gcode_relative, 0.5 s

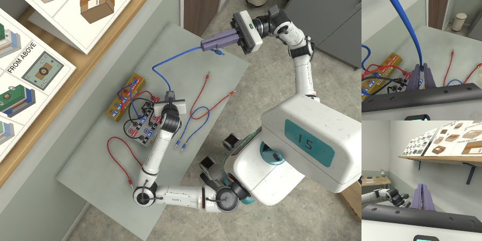R 485 -23 532, 38 93 0, 93 -38 0, 4. L 538 105 213, 55 -43 -71, -59 -80 2, 13. Base. Camera 255 284 1085, 17 -15 -97, -66 -75 0

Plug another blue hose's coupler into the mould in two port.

T1 G91 G1 X23.7 Y-15.9 Z-76.1 A0.1 B0.0 C16.4 S0.0
T2 G91 G1 X17.7 Y31.8 Z-41.6 A1.3 B0.3 C11.8 S0.2
